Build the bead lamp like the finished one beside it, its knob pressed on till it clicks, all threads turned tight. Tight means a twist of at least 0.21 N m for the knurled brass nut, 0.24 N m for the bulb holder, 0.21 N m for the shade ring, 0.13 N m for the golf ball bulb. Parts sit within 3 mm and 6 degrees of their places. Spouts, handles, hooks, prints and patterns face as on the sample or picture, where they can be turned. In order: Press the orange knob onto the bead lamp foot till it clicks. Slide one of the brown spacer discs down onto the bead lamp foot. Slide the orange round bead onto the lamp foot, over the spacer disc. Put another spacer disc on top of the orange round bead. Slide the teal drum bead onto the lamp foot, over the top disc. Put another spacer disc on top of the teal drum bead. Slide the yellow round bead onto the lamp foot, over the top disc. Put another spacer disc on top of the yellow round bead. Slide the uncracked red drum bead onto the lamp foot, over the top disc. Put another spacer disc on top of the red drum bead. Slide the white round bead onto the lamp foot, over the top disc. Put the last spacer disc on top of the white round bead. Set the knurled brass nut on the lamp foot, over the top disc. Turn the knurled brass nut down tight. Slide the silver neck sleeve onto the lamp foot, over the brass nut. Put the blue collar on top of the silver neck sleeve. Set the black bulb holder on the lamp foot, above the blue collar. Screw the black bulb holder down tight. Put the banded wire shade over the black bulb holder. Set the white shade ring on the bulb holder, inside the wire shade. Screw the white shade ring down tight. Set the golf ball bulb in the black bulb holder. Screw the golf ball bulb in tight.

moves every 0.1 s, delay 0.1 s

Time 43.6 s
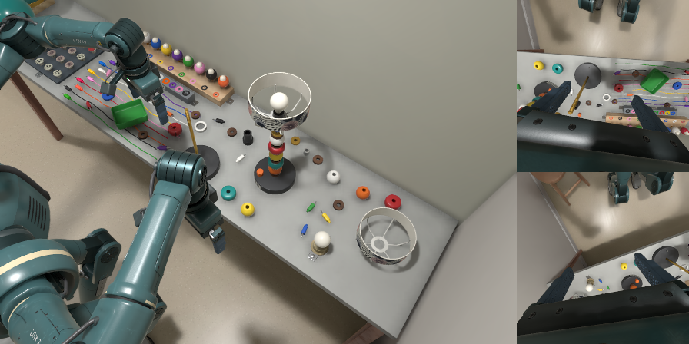C558 R467681329500600501432500573110e447627256 L428687414500600500432500573110e359650439

hold
R500500500500509500500 L500500500500491500500
R500500500500522500500 L500500500500478500500
R500500500500537500500 L500500500500464500500
R500500500500548500500 L500500500500452500500
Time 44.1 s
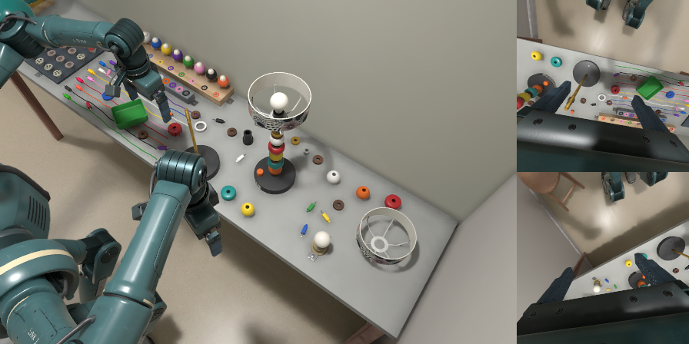C558 R467681329500600501448500586110e446625257 L429687414500600500418500557110e359649439

R500499500500554500500 L500500500500445500500
R500499500500557500500 L500500500500443500500
R500499500501558500500e489488504 L500500500500443500500
R500500500501557500500e495495501 L500500500500443500500
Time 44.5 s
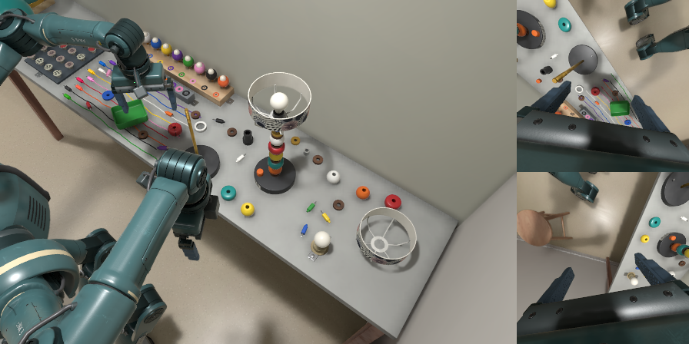C558 R467681329500600500524499597110e441619259 L428687414500600500401500483110e359647438

R500500500500557500500e499499501 L500500500500443500500
R501501500500557500500e500499501 L500500500500443500500e497490498
R500500500500558500500e501501500 L500500500500443500500
R500500500500557500500e501501499 L500499500500443500500
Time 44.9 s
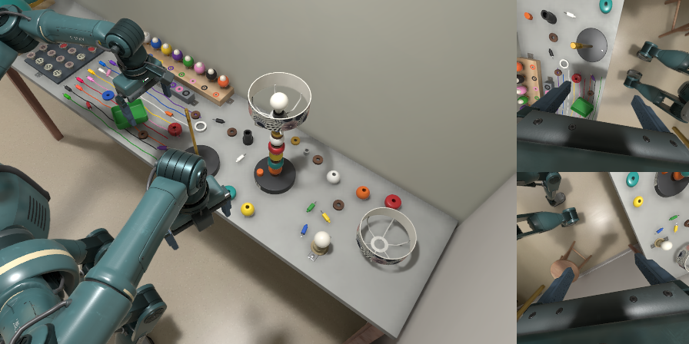C558 R467681329500600501587499549110e439617259 L428687414500600500446500416110e358644437

R500500500500557500500e500500500 L500500499500443500500
R500500500500557500500e499499500 L500500500500443500500
R500500500500551500500e501502499 L500500500500449500500
R500500500500543500500e501501499 L500500500500457500500
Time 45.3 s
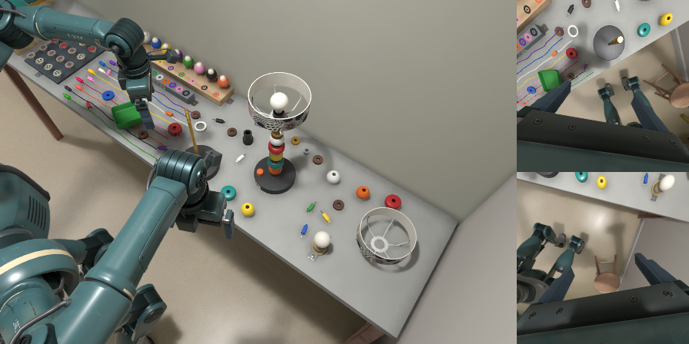C558 R467681329501600501595500469110e439617259 L428687414500600500524500403110e357640436

R500500500500527500500 L500500500500473500500
R500500500500512500500 L500500500500488500500
hold
L500500500
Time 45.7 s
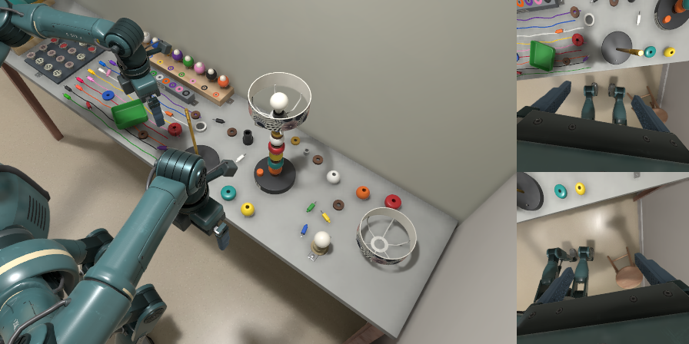C558 R467681329501600501580500440110e439617259 L428687414500600500555500416110e356638436

hold
L500493500
L500483500
L500477499
L500477499
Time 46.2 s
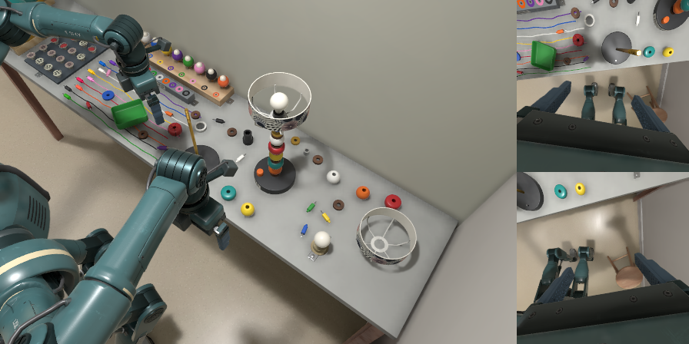C558 R467681329501600501580500440110e439617259 L428684414500600500554500416110e356637435

L500484500
hold
L500499500
hold
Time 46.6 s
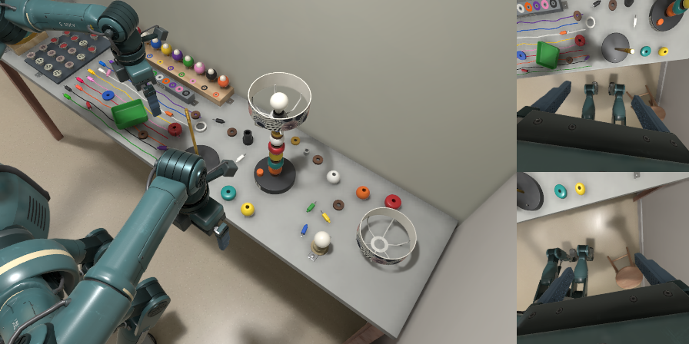C558 R467681329501600501580500440110e439617259 L428677414500600500554500416110e356634433

hold
B504499503
B516497509
B531494519
B545492527
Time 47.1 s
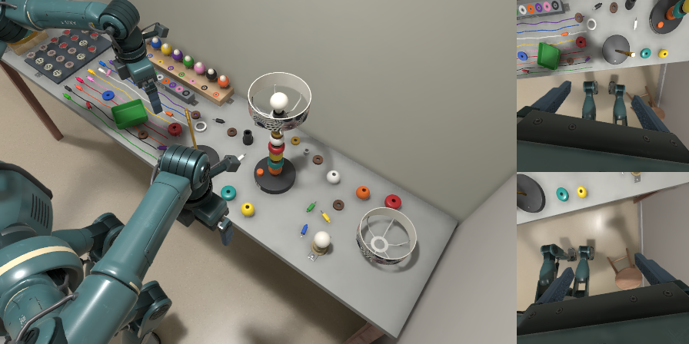C558 R470680333501600501581500442110e442617262 L430676417501600500556500417110e357634434

B554490533
B558490534
B556490533
B550491530
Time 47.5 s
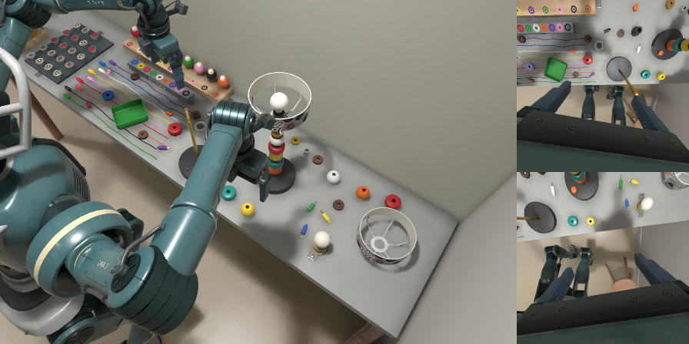C558 R488681358501600501586500450110e465617282 L440677438500600500563500422110e365634447

B539493524
B524496515
L498498499501500500500
hold
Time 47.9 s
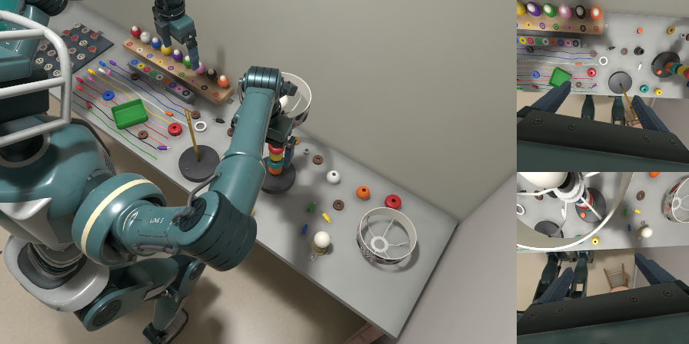C558 R499681375500600500589500455110e482617300 L446677452500600500568500426110e371635458

L499499498
hold
L501501501
hold
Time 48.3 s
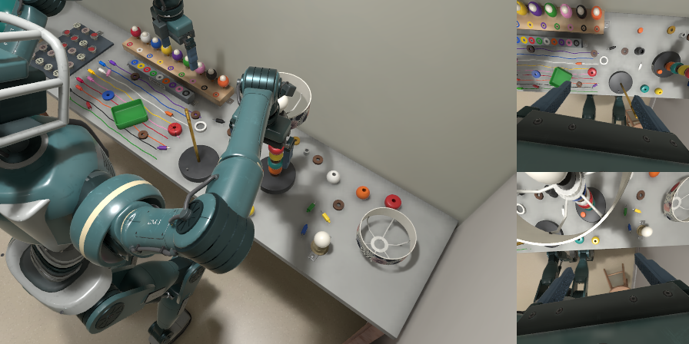C558 R498681374501600501589500455110e482617300 L445677451500600501568500426110e371634457

hold
hold
R506508495503502499460 L507509502502504497460
R512518490506504497460 L515519504504508494460
R518528484510506495460 L522527505506511492460
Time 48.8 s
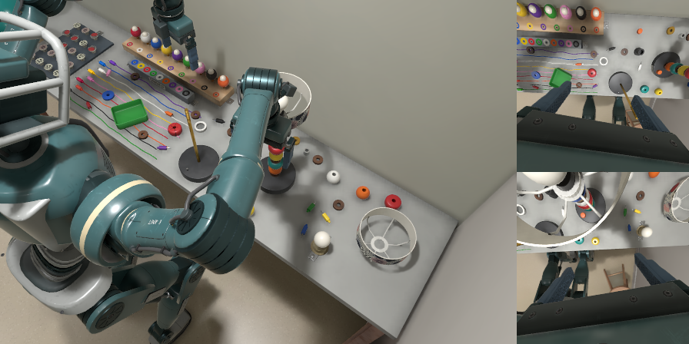C558 R499682373501600502589500454106e482618299 L446678451502600502566500425105e371635458

R523535480512507493464 L526531505507513491460
R526539480514508491500 L527534506507514490460
R528540483513508491500 L527533505506514489464
R529539488513508490500 L527532506506514488500
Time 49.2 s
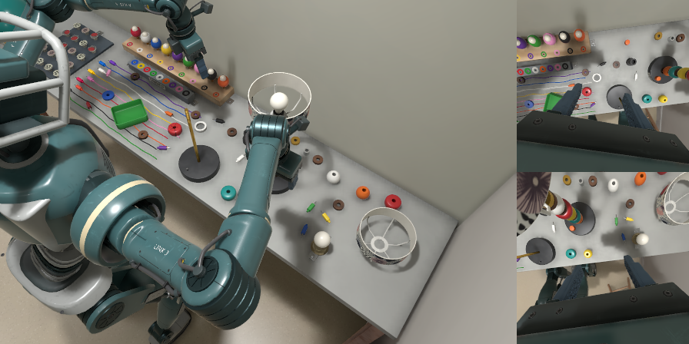C558 R508696366511598519584501446070e484632283 L457691453515598509552500414069e374641460

R531539491513509489500 L527533505506514488500
R533539497512509489500 L527533505505514488500
R536539503511509489500 L528533505504514488500
R538537510510510489500 L528532505503514488500
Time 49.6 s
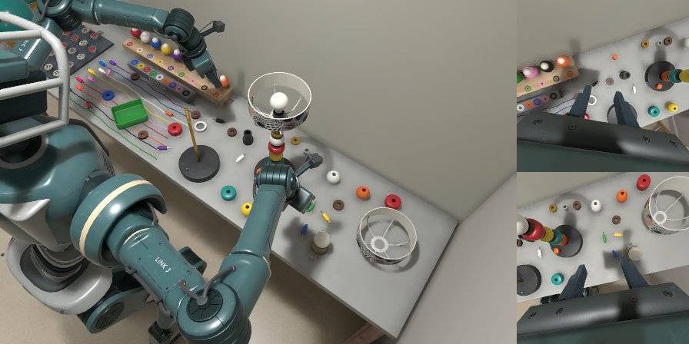C558 R520712364527590535577501437061e482638276 L468704456533593512533501406042e375650462

R541534515509512490500 L528532504503514488500
R543529519508514491500 L527532503502514487500
R545524522506516492500 L527532503501514487500
R546519523504518493500 L527531503501514487500
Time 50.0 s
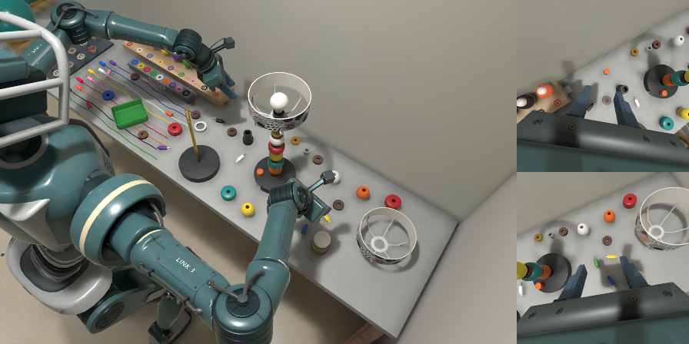C558 R535726370544580541567502425061e492653280 L480718457551586507513500401042e377662464

R547517524503519494500 L527531503500514487500
R546514523502519496500 L526532502500514488500
R544513522501519497500e510564547 L523532502499512489500
R542513522500518497500 L515529501499508492500
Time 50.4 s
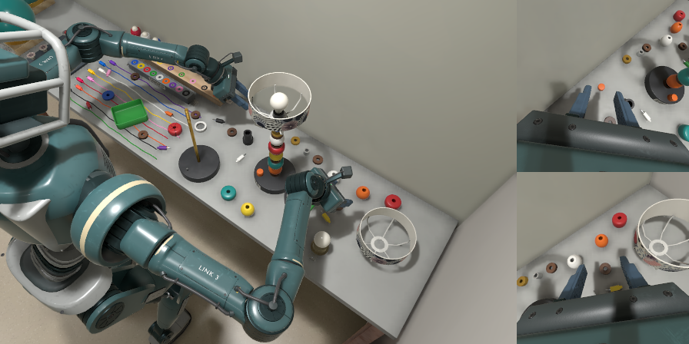C558 R554733381560573532546502411061e500686291 L491731458565575495492500400042e380677463

R537515519500516497500 L506523501
R524517511500511498500 L501512500
R511518503500506499500 L500504500
R504512498
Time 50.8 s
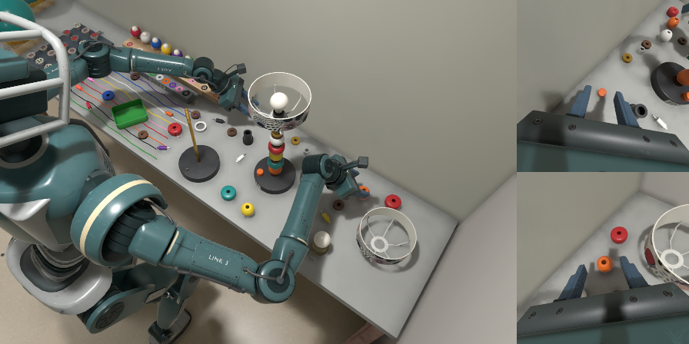C558 R569738389568571520527501404061e502702309 L495741459570571490485500401042e382687460

L500500500
hold
R500500499
hold
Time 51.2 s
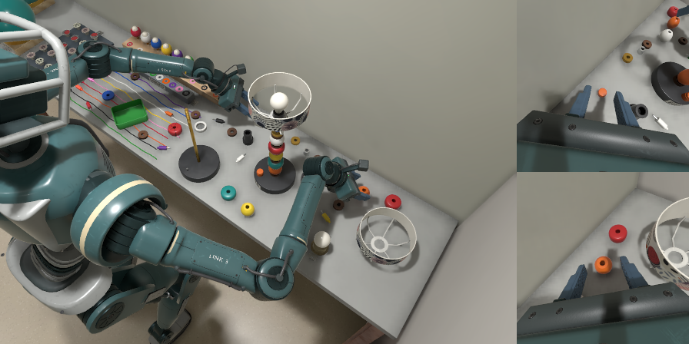C558 R570741389568571518525501403061e502704310 L495741459570571490485500401042e382687460

hold
L505507498
L510515497
L512520495500501500500
L510520497
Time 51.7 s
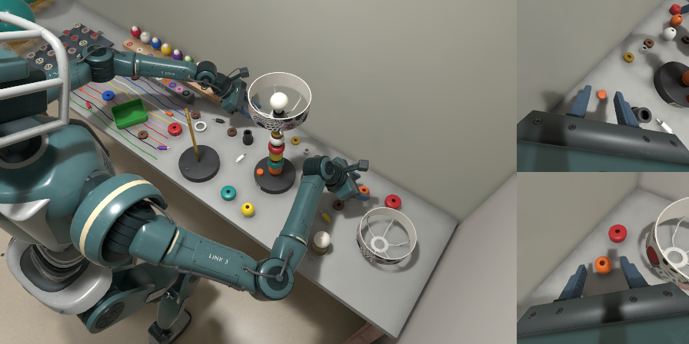C558 R570742389568571518524501403061e502704310 L497745458570571490485500401042e385689458

L507518498
L504515499
L502508499
L501502500
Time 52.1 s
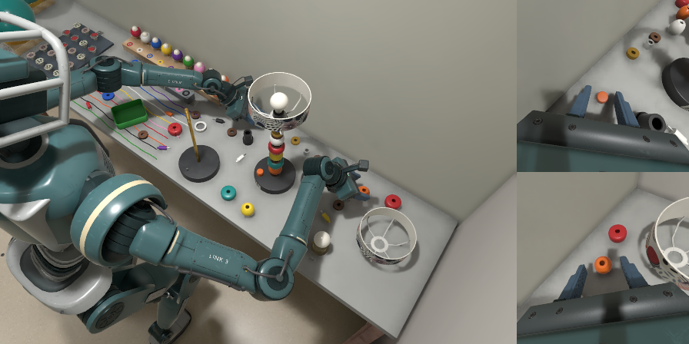C558 R570742389568571518524501403061e502704310 L500752457570571489485500401042e389694453

hold
L500500500501500500460
L500500500501500500460
L500500500500500500460
hold
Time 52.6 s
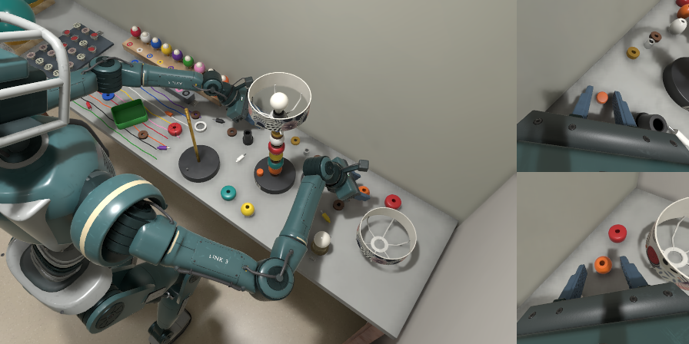C558 R570742389568571518524501403061e502704310 L500752457570571490485501401031e389694453

hold
hold
hold
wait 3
L500489500
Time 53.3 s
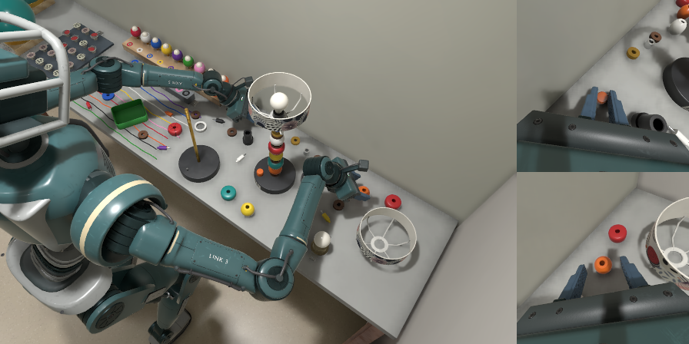C558 R570741389568571518524501403061e502704310 L500752457570571490485501401020e389694453

L497478499
R500500500 L484471494500502500500
L469474486500504501500
L457480481500506502500e461474529
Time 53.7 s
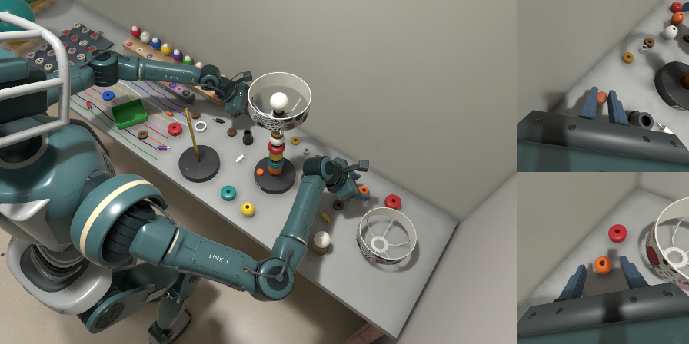C558 R570742389568571518524501403061e502704310 L498745456570571489484501401019e386690457

L452487478500507503500
L450491477500507502500
L449493475500507502500
L449496473500508502500
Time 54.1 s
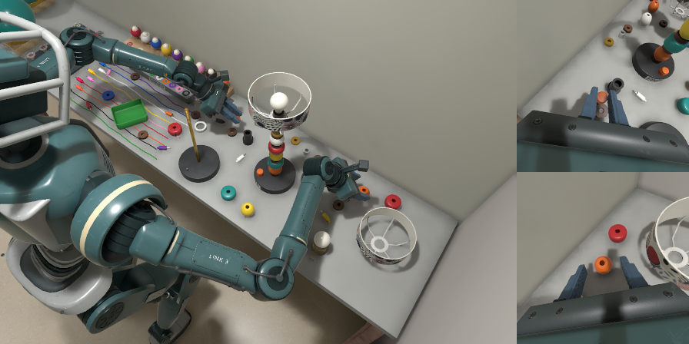C558 R570742389568571518525501403061e502704310 L479738448567572484476501403019e370680468

L451497472499509501500
L453501470499509500500
L454503467499510499500e468498505
L457504463499511499500
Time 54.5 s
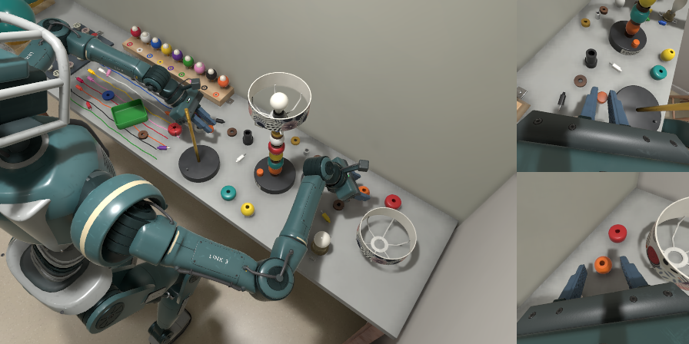C558 R570742389568571518525501403061e502704310 L458737436564573476465501406019e354678472

L461503460499511499500
L466504458499511499500
L472504460499510498500
L481508471499507499500
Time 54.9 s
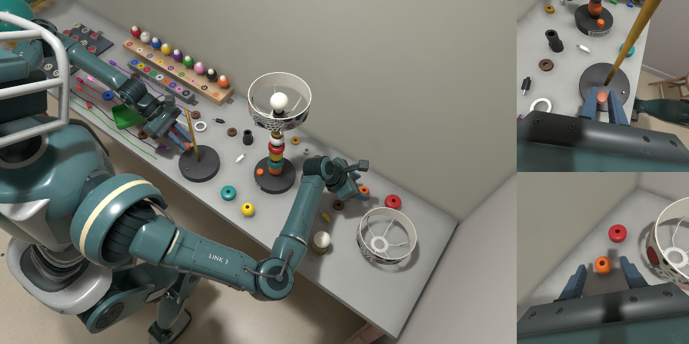C558 R570742389568571518524501403061e502704310 L443738422561572467453501412019e344680473

L490512484499504500500
L497509494e502502500
hold
hold
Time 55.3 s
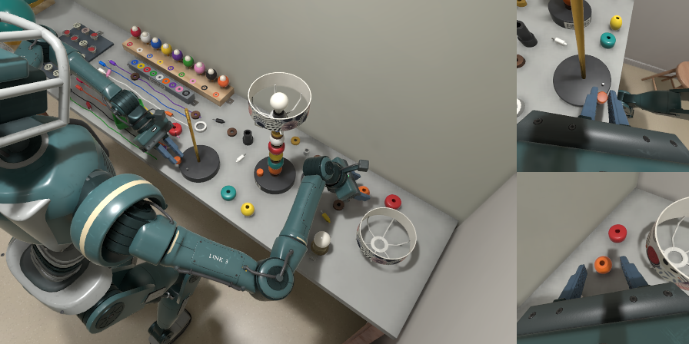C558 R570742389568571518524501403061e502704310 L436742412559571461445500417019e343683473

hold
L507501496
L514501492
L518501489
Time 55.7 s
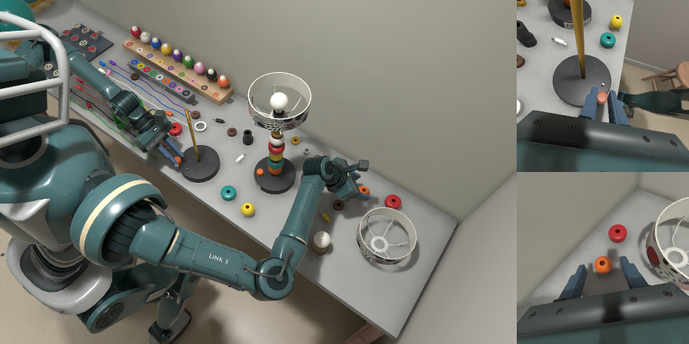C558 R570742389568571518524501403061e502704310 L437742411559571461445500417019e344683473

L516502490
L510505494
L504508498
L500508500
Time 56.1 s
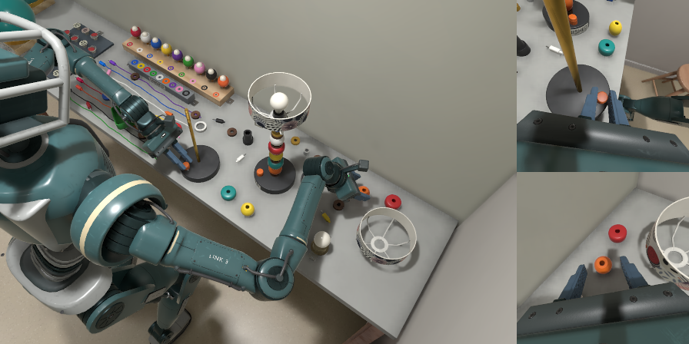C558 R570742389568571518524501403061e502704310 L444743407559571461445500417019e352686471

L499507500
hold
L500503501
hold
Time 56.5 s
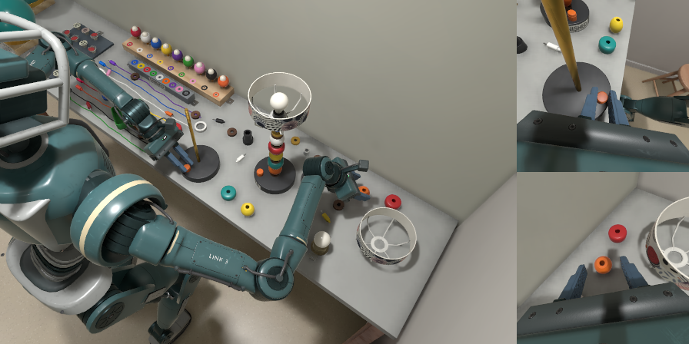C558 R570742389568571518524501403061e502704310 L444746407559570461445500417019e352688471

hold
L500503501
L500506501
L500509501
L500511501
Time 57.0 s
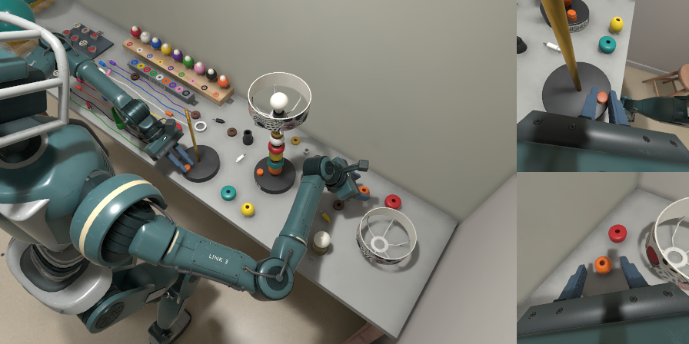C558 R570741389568571518524501403061e502704310 L444746407560570461445500417019e351689471

L500511501
hold
hold
L500504501e503499500
L500499501e503495501
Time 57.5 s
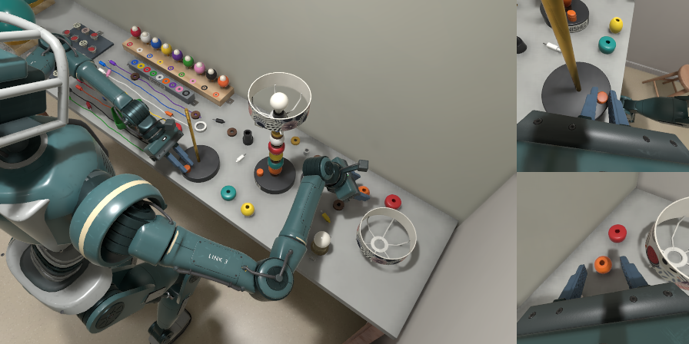C558 R569741389568571518524501403061e502704310 L444746407560569460445500417019e351689471

L500497501e502495501
Le500496501
hold
hold
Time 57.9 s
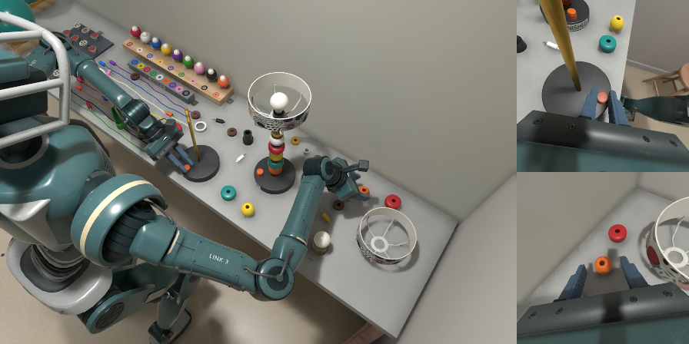C558 R570742389568571518524501403061e502704310 L444746407559571461445500417019e352688471

L501498500500500499516
L501499500
hold
L499502500
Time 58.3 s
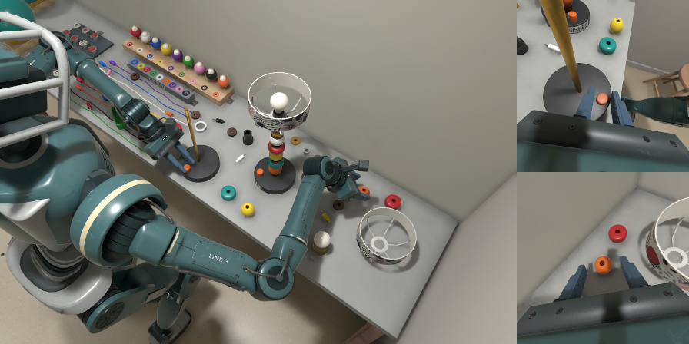C558 R570741389568571518524501403061e502704310 L444746407560570461445501417029e352688471

hold
hold
hold
hold
L492494505
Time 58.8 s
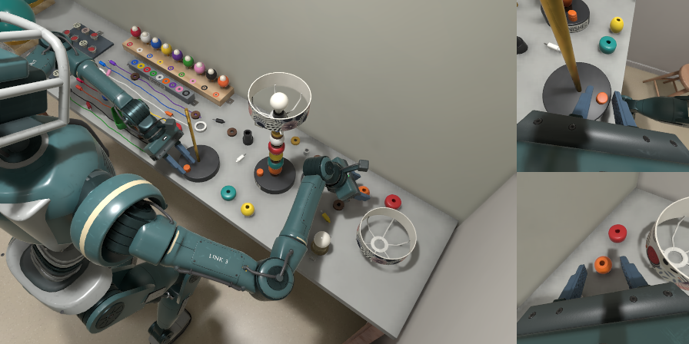C558 R570742389568571518524501403061e502704310 L444746407560570461445501417035e352688471

L485488512
L486484524500498500500
L493485534500496500517
L510492539500494501500e492482503
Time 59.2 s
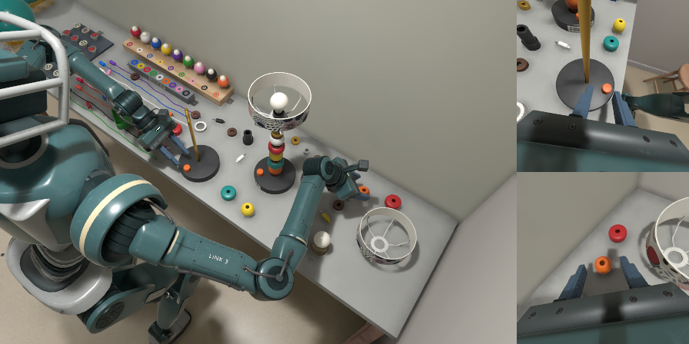C558 R570742389568571518525501403061e502704310 L439741414560570462446501416035e345683472

L525499542500493501500e509488501
L535501541500492500500
L538500540501492500500
L540497537500492500500
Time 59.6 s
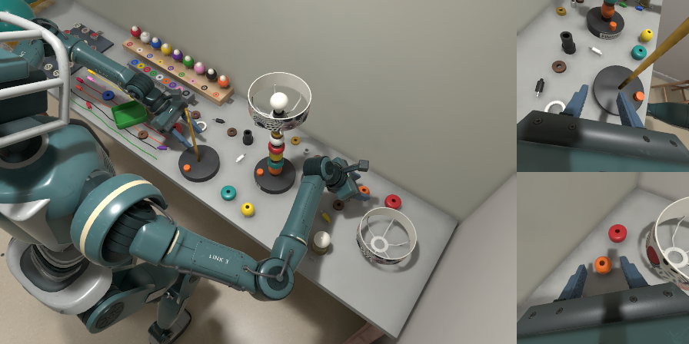C558 R570742389568571518524501403061e502704310 L450740432564571469456500410052e346678473

L541495535500493499500
L539494534500493499500
L535497530501493500500
L522506519
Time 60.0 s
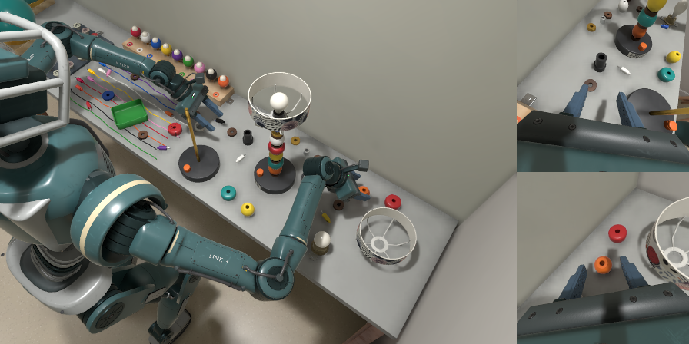C558 R570742389568571518524501403061e502704310 L466738446567570475465500406052e356680472

L509513507500498500500e510505497
L501512502
hold
hold
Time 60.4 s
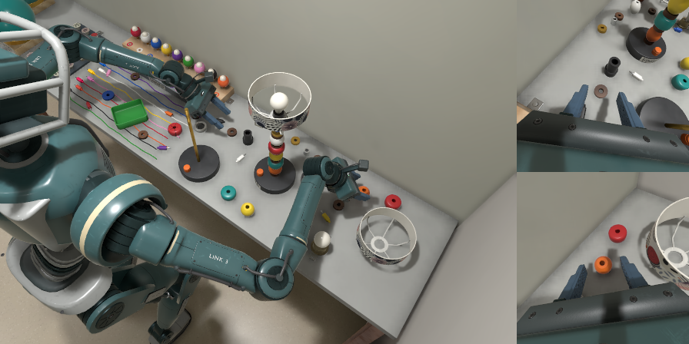C558 R570742389568571518524501403061e502704310 L470742449567571477468500405052e361682470

hold
hold
L506507498
L511515496
L513521494
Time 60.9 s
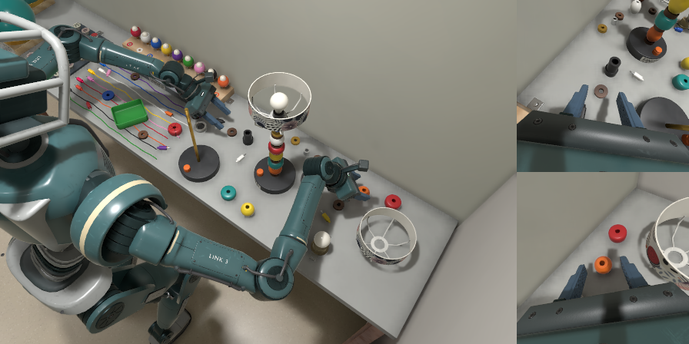C558 R570741389568571518524501403061e502704310 L471743449567570478468501405052e362683470

L512521496
L509518497
L505514498
L502508500
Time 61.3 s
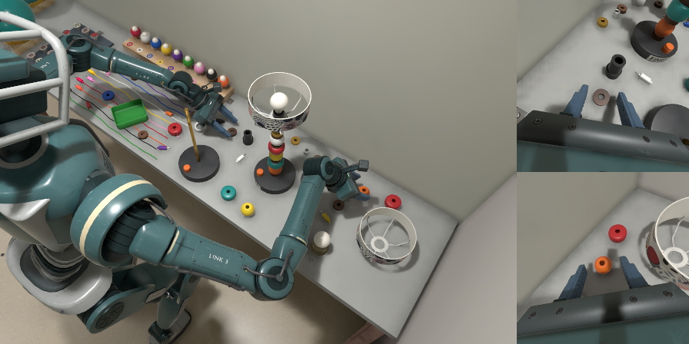C558 R570742389568571518524501403061e502704310 L476751447567571477467501405052e368688467

L501503500
hold
L500500500500500500472
hold
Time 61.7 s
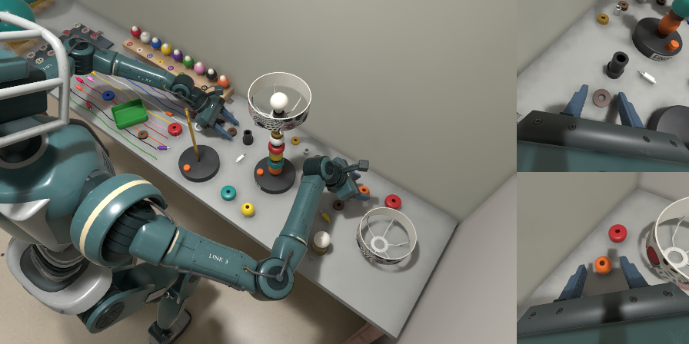C558 R570742389568571518524501403061e502704310 L477753447567570477468501405052e369690466

hold
hold
hold
hold
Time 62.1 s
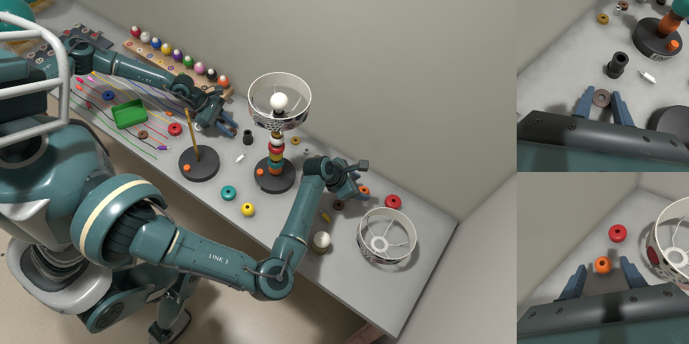C558 R570742389568571518524501403061e502704310 L477753447567570477467501405032e368690466

hold
hold
L500500500500500500504
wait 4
L500488500
L498474500500499500500
L492460497501496501500
L484455493501493503500
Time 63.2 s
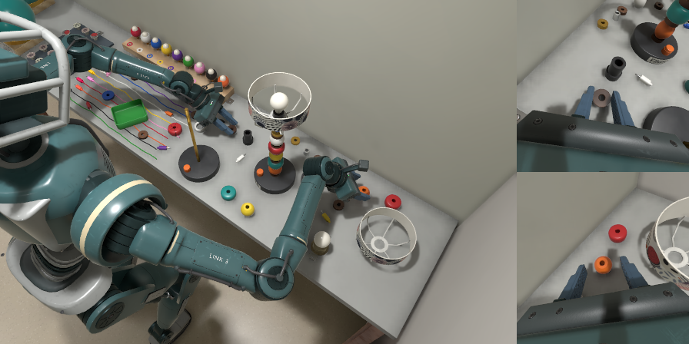C558 R570742389568571518524501403061e502704310 L476748447568570478468501405031e368686468

L478452492501490504500
L474452491500489504500
L472453489500488504500
L471453487500487504500e481462501
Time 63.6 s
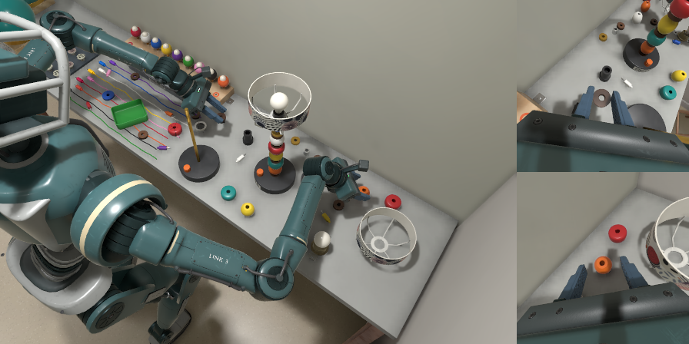C558 R570742389568571518524501403061e502704310 L468728444567574488480501402031e361670471

L470455484500487505500
L469457482500486504500
L468459479500486504500
L468461476499485503500
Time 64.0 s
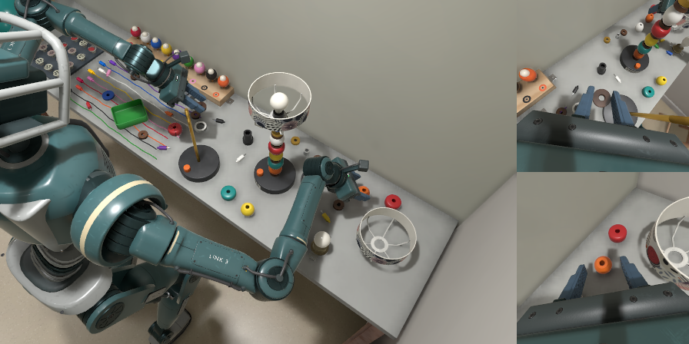C558 R570742389568571518524501403061e502704310 L455709438564577500499501400031e353655471

L469463472499485502500
L472465469500485500500e502465487
L483468465501486497500
L495472463502487494500
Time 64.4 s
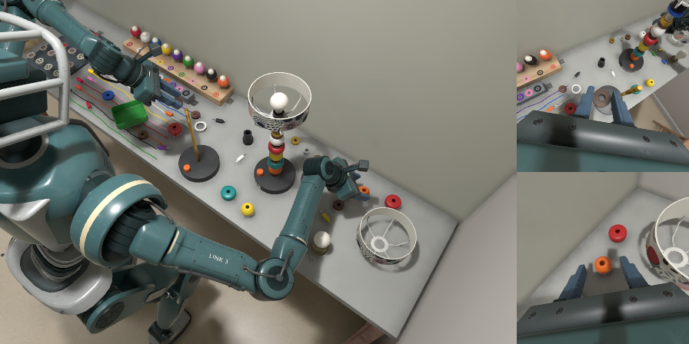C558 R570741389568571518524501403061e502704310 L443694427561578513521501402031e351642467

L506481469502491493500
L510488478501495494500
L507495489500497496500
L503498496500499498500
